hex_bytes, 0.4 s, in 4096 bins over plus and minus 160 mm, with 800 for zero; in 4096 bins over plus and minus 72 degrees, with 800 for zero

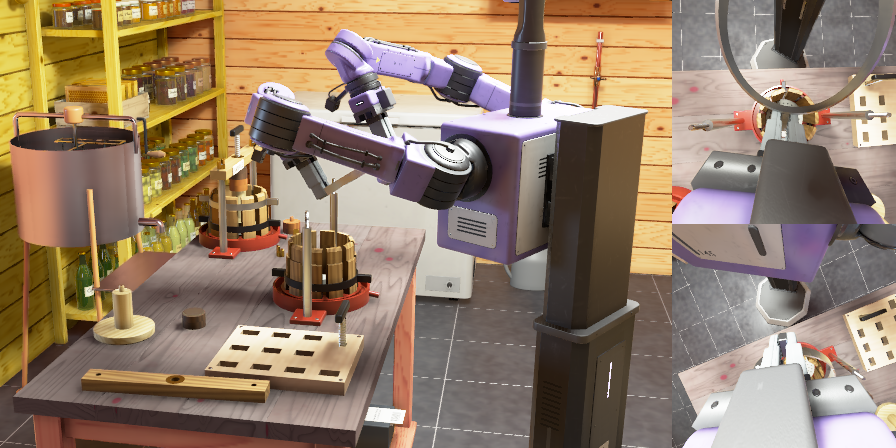R 110 379 1802, 40 90 -18, -41 0 -91, 11. L -27 482 1863, 50 84 -21, -40 0 -92, 11. Base. Camera 712, 0 28 96, 100 0 0

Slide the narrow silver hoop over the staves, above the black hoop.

5DB7FAA4182867376FFF15E58CB7DB83C66F76EFF1800800800
